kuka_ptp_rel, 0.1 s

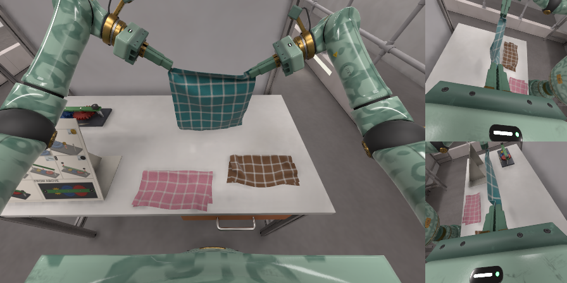R joints 69 27 -33 70 136 -107 -22, 574 -122 1188, 2 86 -51, 100 -2 1, 2. L joints 74 28 -35 70 137 -112 -15, 572 129 1214, 1 -82 -57, -100 -2 0, 2. Torso joints 398. Base. Head 0 52. Camera 122 0 1428, 62 0 -79, 0 -100 0

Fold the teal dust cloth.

R: PTP_REL {A1 0.43, A2 0.21, A3 -0.27, A4 -0.04, A5 0.12, A6 -0.48, A7 0.54}
R: GRIP(0.0)
L: PTP_REL {A1 -0.30, A2 0.11, A3 0.02, A4 0.27, A5 -0.12, A6 0.18, A7 -0.14}
L: GRIP(4.7)
